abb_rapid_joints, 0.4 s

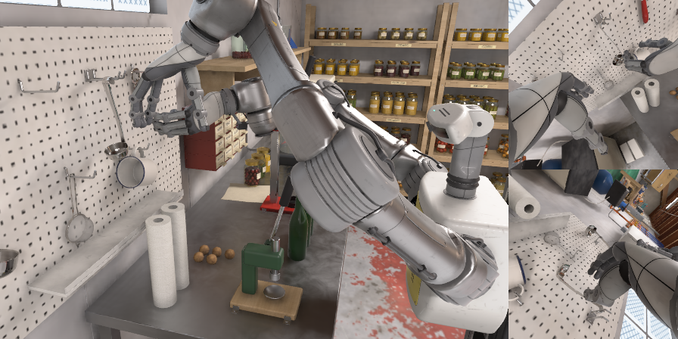R joints 117 45 -86 96 47 -36 -20, 747 91 499, 100 2 -7, -4 97 -26, 30, tips 15 27 134, 25 74 135, 6 74 135, -11 74 131. L joints 126 70 -73 85 99 -97 45, 617 277 547, 0 0 -100, -100 0 0, 104, tips 9 10 133, 25 -112 135, 7 -113 135, -11 -113 131. Torso joints 680. Camera 280 914 710, 26 -90 -34, -96 -28 1
T_ROB_R: MoveAbsJ [117.2,44.5,-86.1,96.2,46.8,-36.0,-20.2], vmax, fine, tool0;
T_ROB_R: g_MoveTo 30.4;
T_ROB_R: Set_thumb [14.8,27.4,133.8];
T_ROB_R: Set_index [25.1,74.0,135.4];
T_ROB_R: Set_middle [6.5,73.8,135.3];
T_ROB_R: Set_ring [-11.4,74.3,131.2];
T_ROB_L: MoveAbsJ [125.8,69.5,-73.2,85.1,98.7,-97.1,45.0], vmax, fine, tool0;
T_ROB_L: g_MoveTo 103.7;
T_ROB_L: Set_thumb [8.8,10.0,133.1];
T_ROB_L: Set_index [24.9,-112.5,134.8];
T_ROB_L: Set_middle [6.5,-112.5,135.3];
T_ROB_L: Set_ring [-11.3,-113.3,131.3];
Set_torso [680.4];

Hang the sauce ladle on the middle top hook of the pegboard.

Stop;
